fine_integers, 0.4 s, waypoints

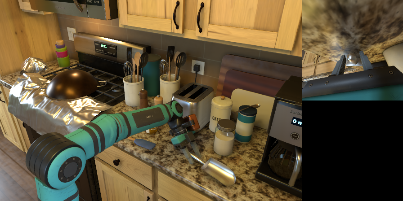R 661 -137 21, -9 -63 -77, 99 -14 0, 42. Camera -76 -499 752, 68 55 -48, 62 -79 -2
66050,-13656,2079,19620,17108,-7041,4225

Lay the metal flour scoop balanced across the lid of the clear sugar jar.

66007,-13647,1976,19620,17103,-7037,7
